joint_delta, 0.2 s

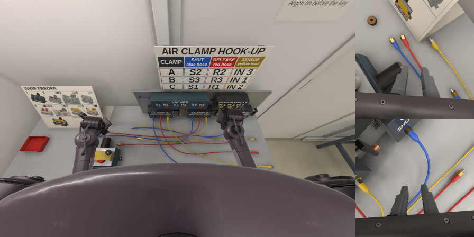R joints -10 13 -7 108 20 -85 31, 441 -291 116, 22 -18 -96, -65 -76 0, 22. L joints -18 16 17 109 -9 -74 52, 417 443 126, 29 34 -89, 78 -63 1, 23. Torso joints 934. Base. Head 0 60. Camera 120 1 778, 50 0 -87, 0 -100 0

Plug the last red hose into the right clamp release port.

R488524497507548484556500 L538507497446540475533500 B500500500 E499499
